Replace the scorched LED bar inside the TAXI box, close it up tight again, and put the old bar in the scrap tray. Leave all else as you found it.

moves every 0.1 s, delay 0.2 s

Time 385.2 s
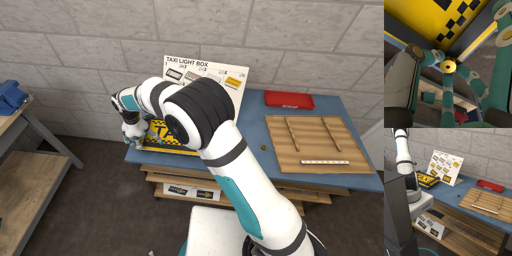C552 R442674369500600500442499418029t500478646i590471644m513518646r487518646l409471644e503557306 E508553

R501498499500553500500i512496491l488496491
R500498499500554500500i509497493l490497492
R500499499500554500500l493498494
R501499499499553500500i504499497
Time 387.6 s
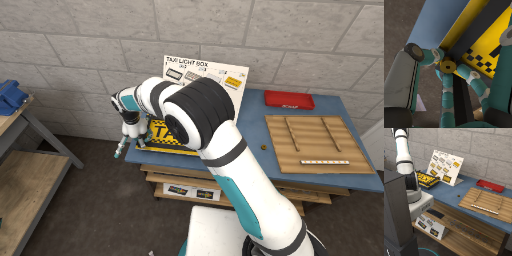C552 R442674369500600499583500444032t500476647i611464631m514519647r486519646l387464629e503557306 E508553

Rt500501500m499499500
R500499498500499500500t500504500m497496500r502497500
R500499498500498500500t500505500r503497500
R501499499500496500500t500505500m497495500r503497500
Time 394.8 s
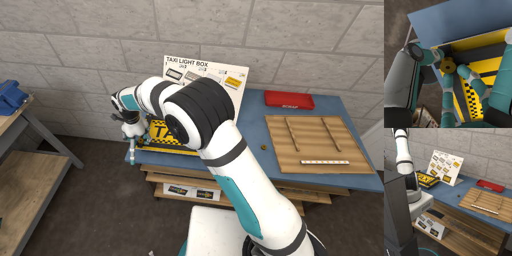C552 R442674369500600499600500503032t500476646i613463629m514519646r486519646l387464629e503557306 E508553

R500498499500546500500
R500499499500527500500
R501499499500509500500
hold
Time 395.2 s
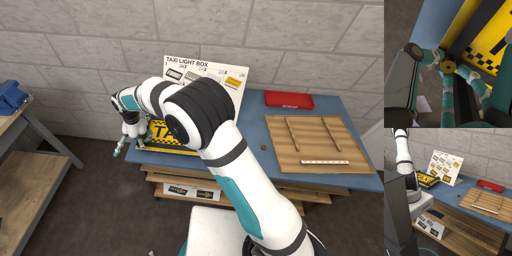C552 R442674369500600500583500444032t500476646i613463629m514519646r486519646l387464629e503557306 E508553

hold
Rt500502500m499498500r501499500
R501499499500499500500t500504500m497496500r502497500
R501499499500498500500t500504500r502496500
R501498499500496500500t500504500m497496500r503496500
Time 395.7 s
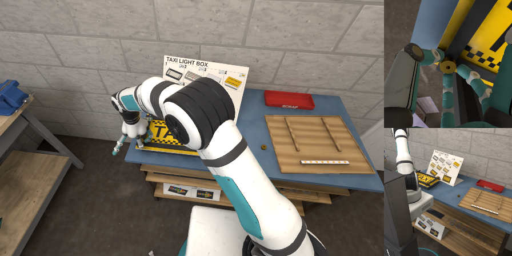C552 R442674369500600500582500443028t500478646i613463629m513518646r487518646l387464629e503557306 E508553

R501498499500490500500t500504500m498497500r503496500
R500499499500482500500t500502499i499500501m499498499r501499499l501500501
R500499499500468500500t500507496i496502504m496494496r504495496l505501504
R501499499501455500500t500511493i494502505m494490493r506492494l506502505
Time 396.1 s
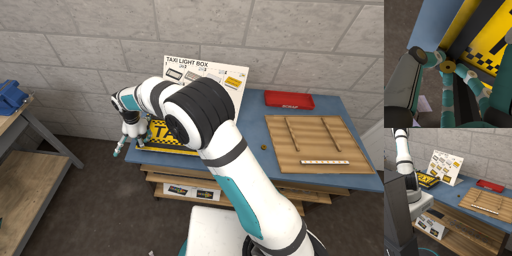C552 R442674369500600499590500456023t500481647i613463629m511516647r488516647l387464629e503558306 E508553

R501499499501449501500i494502505r507492494l506502505
R501498499500448501500t500511494i494502505m495489494r507492495l506502505
R501498499500448500500i494502505l506502505
R501498499500447500500i494502505l506502504
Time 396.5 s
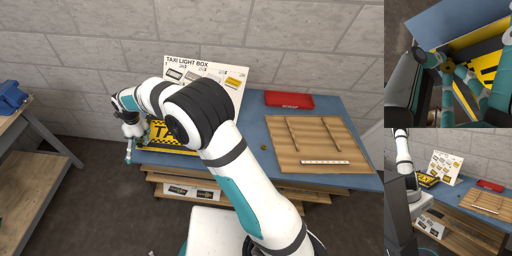C552 R442674369500600500597500525021t500482646i606465635m510515646r489515646l394466635e503557306 E508553

R500498499500447500500i494502504l506502504
R501498499500448501500l507502504
R501498499500448501500i497501502l507502504
R501498499500448500500i496501503l507502504
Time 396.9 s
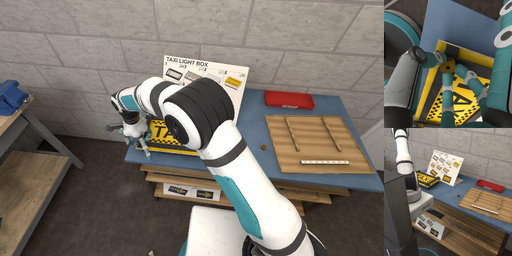C552 R442674369500600499551501586020t500482646i599468640m510515646r489515646l402468640e503557306 E508553

R500498499501448500500i495501503l506502503
R500498499501448500500i499500501l505502503
R501498499500447500500
R501498499500447500500
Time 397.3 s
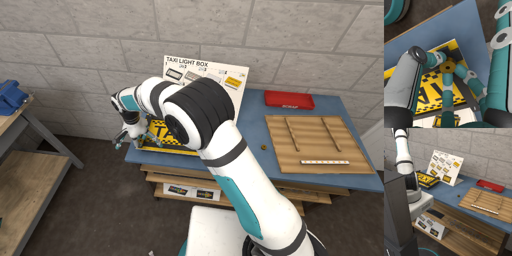C552 R442674369500600500477500597020t500482646i595469643m510515646r489514646l409470644e503557306 E508553

R501498499500448501500i503500498
R501498498500448501500
R501498499500448500500
R501498499500448500500i499500500
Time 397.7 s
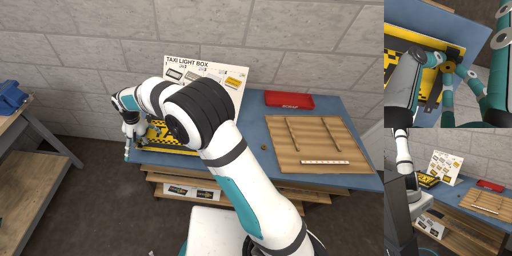C552 R442674369499600499415500553020t500482646i598468641m510515646r489514646l411471645e503557306 E508553

R501498499501447500500
R501498499501447500500i497501502
R501498498500448500500i495501502
R501498499500448500500
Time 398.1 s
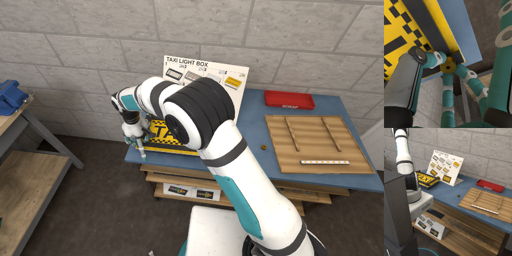C552 R442674369500600500402500478020t500482646i597469641m511515646r489515646l411471645e503557306 E508553

R501498499500448501500
R501498499500448501500i496502502m495489494
R501498499500448500500
R501498499501447500500
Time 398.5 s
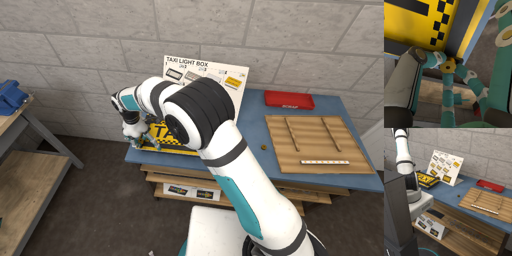C552 R442674369499600499445499416020t500482646i592470644m511515646r489515646l411471645e503557306 E508553

R501498499501447500500
R501498499500448501500
R501498499500448501500
R501498499500461500500
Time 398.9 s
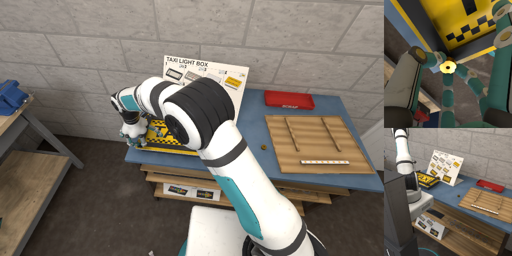C552 R442674369500600499520499402020t500482646i589471645m511515646r489515646l411471645e503557306 E508553

R501498499501482500500
hold
R501498499500500500500
hold
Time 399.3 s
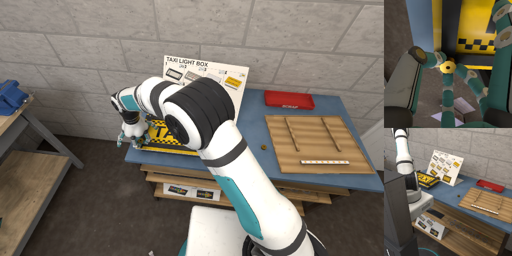C552 R442674369500600500553500415020t500482646i589471645m511515646r489515646l411471645e503557306 E508553

Rm495490495r506493496
R501498499500501500500t500505497m497495497r503497498
R501498499500503500500t500499500m500499500r500499500
R501498499500517500500m501500500r499500500
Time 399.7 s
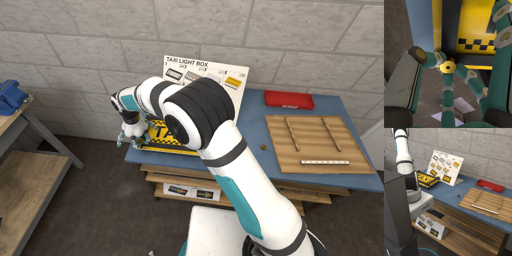C552 R442674369500600499552500415021t500482646i589471645m511515646r489515646l411471645e503557306 E508553

R501498499500537500500m501501500r499500500
R501499499500550500500t500500499r499501499
R501499499500553500500t500499499m500502499
R501499499500553500500t500497500m501502499r499502499
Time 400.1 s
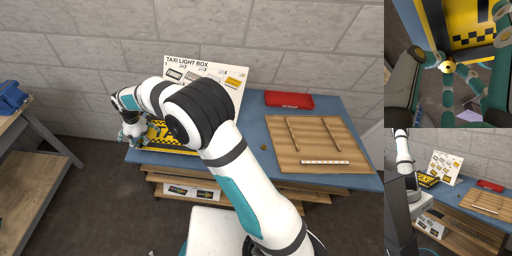C552 R442673369500600499508499400025t500480646i589471645m513516647r488516646l411471645e503557306 E508553

R501499499500553500500
R501499499500553500500i502499499r499501500l498499499
R501499499500554500500i512496493m501501501r499501501l488496493
R501499499500554499500t500499501i516495491r499501501l487496492
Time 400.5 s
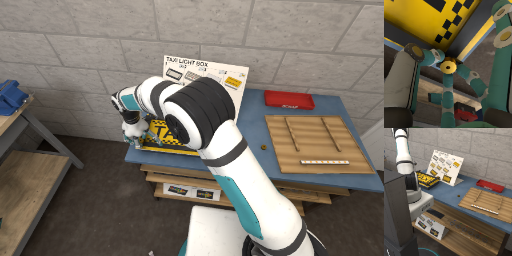C552 R442674369499600500435499424029t500477646i590471645m513518646r487518645l411471645e503557306 E508553

R501499499500553499500i515495490m500501501l487496492
R500499499500553500500i511496491m500501500l488496491
R501499498500553500500i504498496l490496492
R501498498500553500500
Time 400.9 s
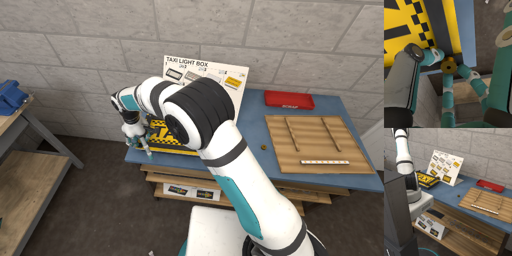C552 R442674369500600500400500493031t500476647i606466636m514519647r486519646l395466636e503557306 E508553

R501498499500554500500l496499496
R501499499500554500500
R501499499500553500500
R501499499500553500500
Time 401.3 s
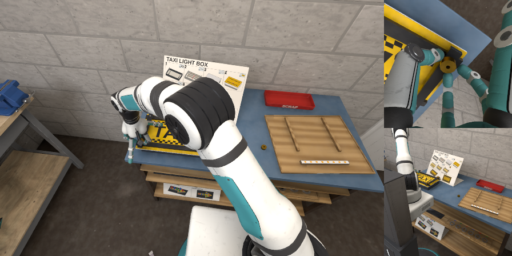C552 R442674369500600500425500566031t500476647i606465636m514519646r486519646l388464630e503557306 E508553

R501499499500553500500
R501499499500553500500
R501498499500553500500
R501498499500540500500
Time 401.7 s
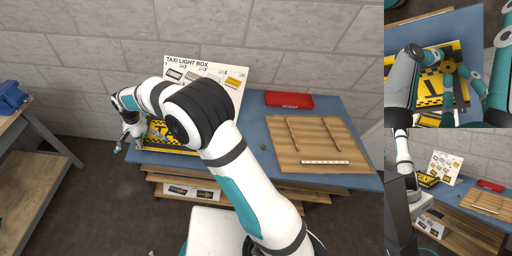C552 R442674369500600500494500600031t500476647i606465636m514519646r486519646l387464629e503557306 E508553

R501499499500519500500
hold
hold
Rt500501500i507498494
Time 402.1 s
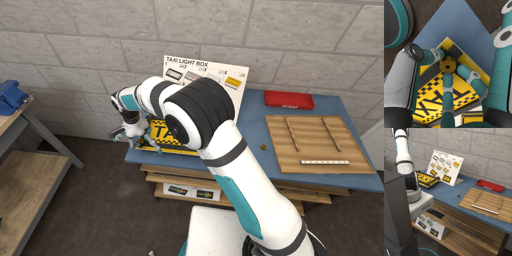C552 R442674369500600499530501595031t500476647i606465636m514519646r486519646l387464629e503558306 E508553

Rt500504500m498497500r502498500
R501498498500499500500t500505500i506498494m497496500r503497500
R501498499500497500500t500505500m497496500r503497500
R501499499500495501500t500500499m497496500r503496500
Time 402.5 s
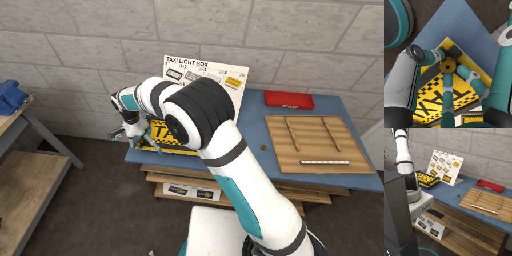C552 R442674369500600499530501596026t500479647i611464631m513518647r488517646l387464629e503557306 E508553

R501499499500490501500t500503498m499498499r501499499
R501499499501483500500t500509496i502500499m497495497r503496497l502501502
R500499499501469500500t500514494i499501501m495492495r505493495l505501504
R500498499500456500500t500513493i495502504m494491494r506492495l506502505
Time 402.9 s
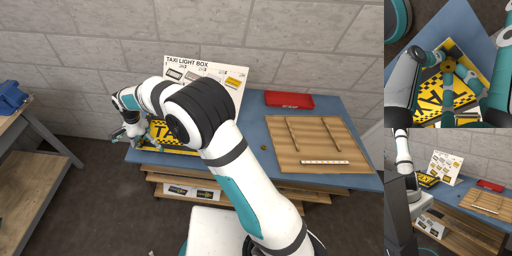C552 R442674369500600500515500599022t500481646i609465633m511516647r489515646l388464629e503557306 E508553

R501498499500449500500t500511494i494502505m496491495r506493496l506502505
R501499499500448500500t500512494i494502505r507493495l506502505
R501498499500448501500i494502505m496490495l506502504
R501498499500449501500i496501503l506502504
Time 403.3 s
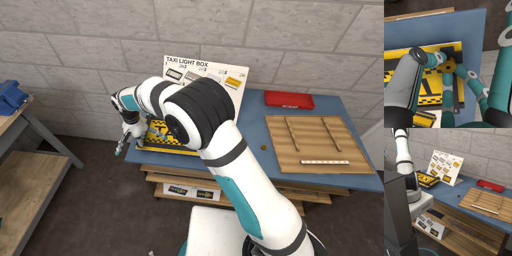C552 R442674369500600499447500585021t500482646i604467637m510516646r489515646l395466635e503557306 E508553

R501498499501449500500l506502504
R500498499501448500500m495490494l506502504
R500498499500448500500l506502504
R501498499500448500500l506502503
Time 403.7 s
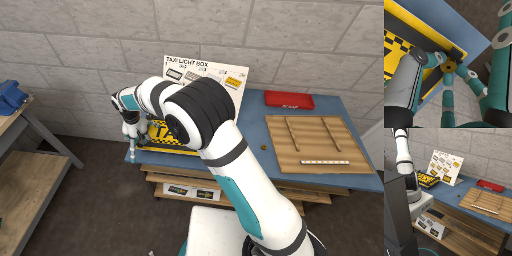C552 R442673369500600500403500525021t500482646i600468640m511516646r489515646l402468640e503557306 E508553

R501499499500448501500l506502503
R501498498500449501500l505502503
R501498498501449500500
R501498498501448500500
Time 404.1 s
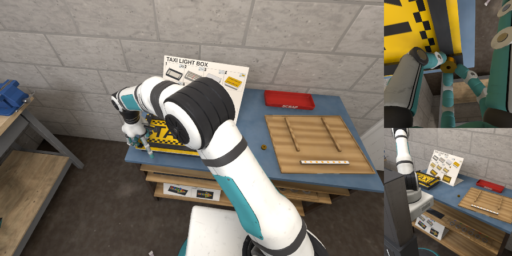C552 R442673369499600499413499451021t500482646i600468640m511516646r489515646l409471644e503557306 E508553

R501499499500448500500
R501499499500449500500
R501499499500449500500
R501498499500448501500
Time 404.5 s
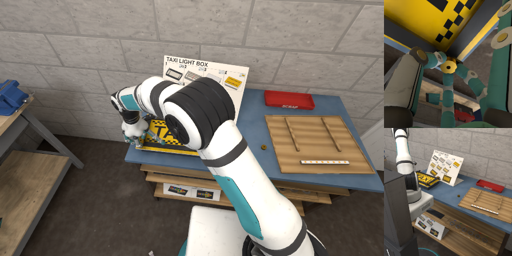C552 R442673369500600500471500404021t500482646i600468640m511515646r489515646l410471645e503557306 E508553

R501498499500448501500
R502498499501452500500
R501497499501470500500
R501496499500489500500
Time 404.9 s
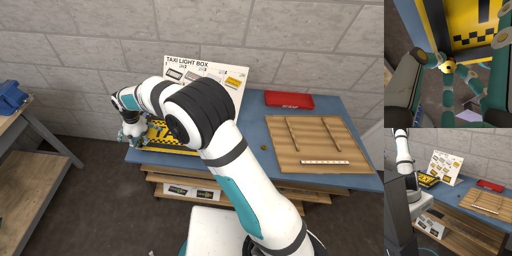C552 R442673369500600500544500410021t500482646i600468640m511515646r489515646l410471645e503557306 E508553

R502494499
R501493499t500507496i499500500m495494496r504496497l501500500
R501494499
hold
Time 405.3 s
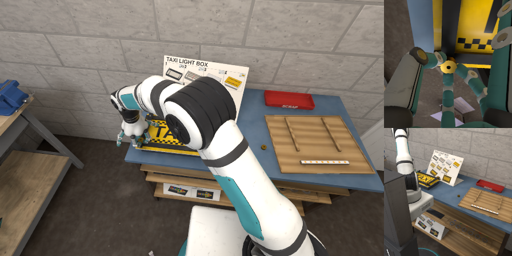C552 R442672369500600500553500415021t500482646i599468640m511516646r490515646l411472645e503557305 E508553

Ri496501502
Rt500508496i495502503
R501498498i494502503
R504493498500504500500
R510489497500510500500i496501502
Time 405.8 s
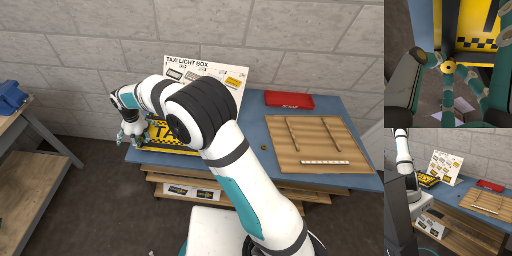C552 R442671369500600500553500415021t500482646i595469642m511516646r489515646l412472645e503556305 E508553

R523491496500523500500i497501502m496493496
R536495494500535500500
R545498493500542500500r505496497
R547498492500545500500t500510495m494492496r506495497
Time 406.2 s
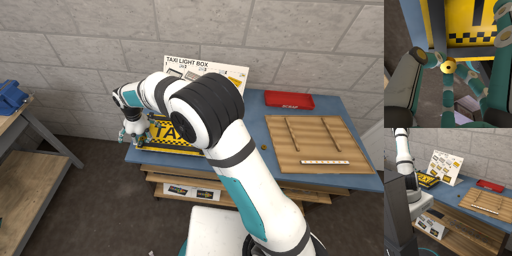C552 R449668368500600499530499405021t500482646i590470645m511516646r489515645l412472645e509551303 E508553

R548499492500546500500t500511494i500500499m494491495r506494496
R548499492500546499500t500512494m493490494r506493496
R548499492500545499500t500511494
R548499492500545499500
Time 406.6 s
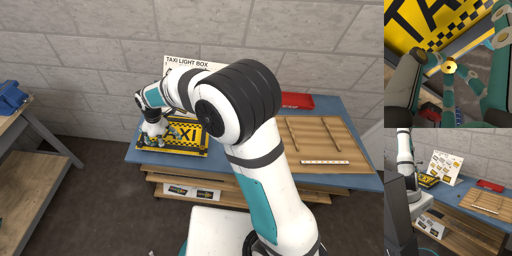C552 R468668365499600500465499406021t500483646i589471645m512516646r490516646l412472645e519543299 E508553

R548499492500546500500
R547498492500546500500
R548498492499546499500
R548499492499546499500
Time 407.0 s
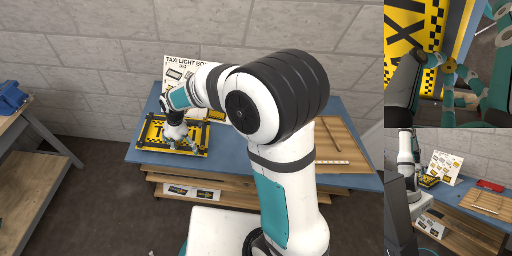C552 R489668362499600500414499449021t500483646i590471644m511516646r490516646l412472645e528537295 E508553

R548499492500546499500
R547499492500545500500
R547499492500545500500
R548499492500546499500
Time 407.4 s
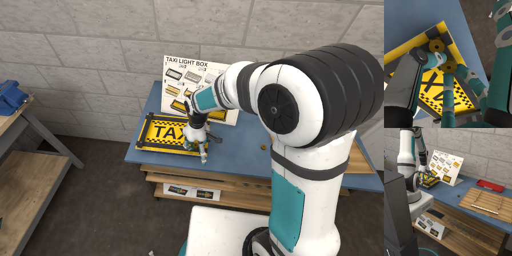C552 R509668358499600500401499515021t500483646i590471644m511516646r490516646l412472645e537533290 E508553

R548499492500546499500
R548499492499546499500
R548499492499546500500
R548499493500545500500
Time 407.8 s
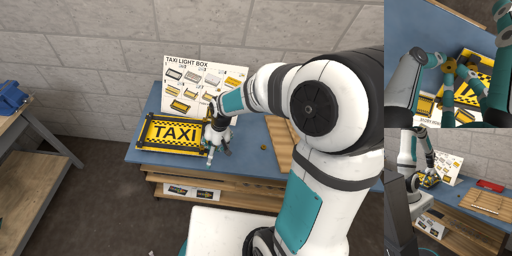C552 R529668355499600500433499574021t500483646i590471644m511516646r490516646l412472645e544531286 E508553

R548499492500545499500
R547499492500546499500
R547501492500546499500
R546502493500546499500i499500501m492490493
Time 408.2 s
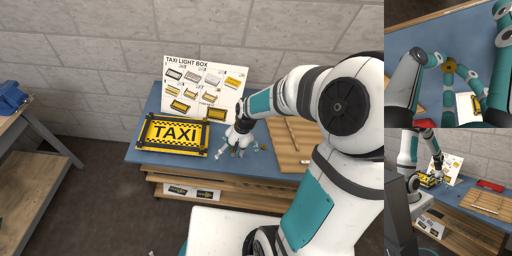C552 R549668352499600500495500600021t500483646i590471644m511516646r490516646l412472645e550530284 E508553

R544507493500545499500
R541513493500545499500
R537521494500546500500
R534527495500546500500
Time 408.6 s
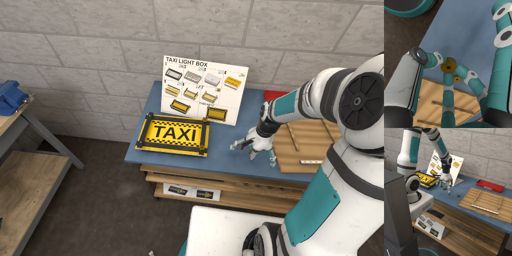C552 R568671349499600500559500581021t500483646i589471645m511516646r490516646l412472645e556531285 E508553

R531532495500544499500
R528533495500542499500
R521528496500533499500
R514521497500522499500
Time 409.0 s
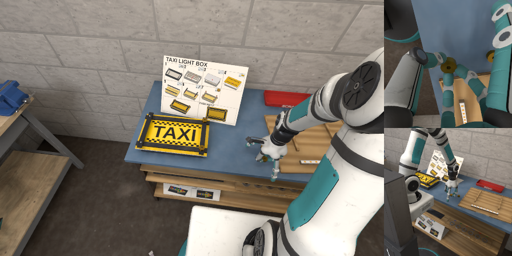C552 R582683347499600500596501527021t500483646i589471645m511516646r490516646l412472645e564536296 E508553

R507514498500511499500
R503509498
R500504499
R500501499501500500500
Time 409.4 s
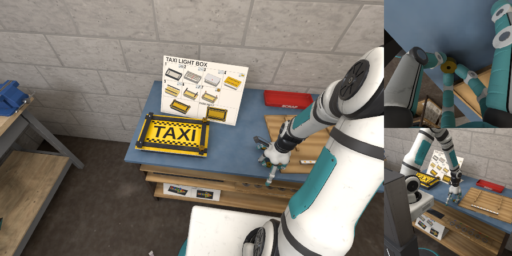C552 R587692346500600500600500498021t500483646i589471645m511516646r490516646l412472645e568540301 E508553

hold
hold
R500499499
hold
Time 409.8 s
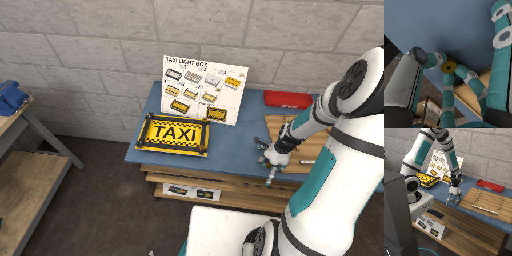C552 R587692346500600500600500498021t500483646i589471645m511516646r490516646l412472645e568540301 E508553

Rt500510495r507492495
hold
Rt500508496m494491495r506493496
R500500499t500504498m497496498r502497498
Rt500500499m500501500r500501500
Rt500499500r500501500
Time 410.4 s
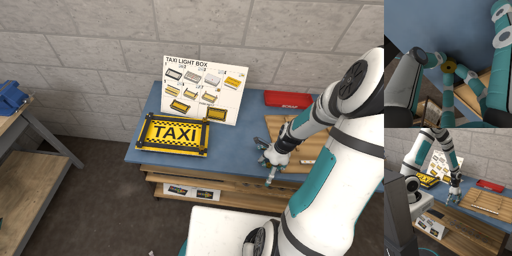C552 R587692346500600500600500498021t500482646i589471645m511516646r489516646l412472645e568540301 E508553

R500501499m501501500r500501500
Rt500499500r499501500
Rt500497500m502502500r499502500
Rt500495500m503504500r497504500
Rt500495500r497505500
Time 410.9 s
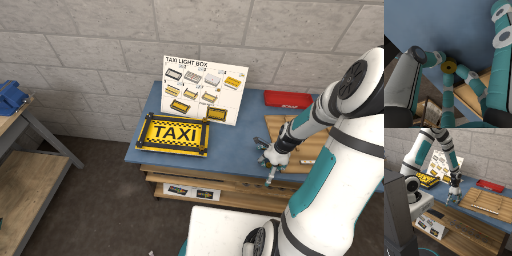C552 R587692346500600500600500498025t500481646i589471645m512517646r488517646l412472645e568540301 E508553

Rm503504500
R500499499t500496501
R500494499t500495501i512496493m503503501r497503501l487496493
R498486499500501500500t500500501i524493484m501500500r499500500l476492484
